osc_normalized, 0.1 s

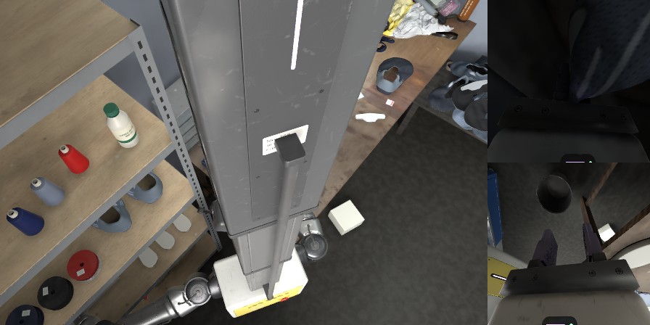R 283 60 289, 0 0 -100, 91 -40 0, 43. L 341 844 126, 55 28 -79, -83 16 -53, 5. Base. Camera -241 85 1788, 46 -12 -88, -32 -95 -4

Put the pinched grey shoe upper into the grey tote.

[0.000, 0.000, 0.000, 0.000, 0.000, 0.000, 0.09, -0.007, -0.006, -0.022, 0.009, 0.041, 0.032, 0.59, 0.000, 0.000, 0.000]
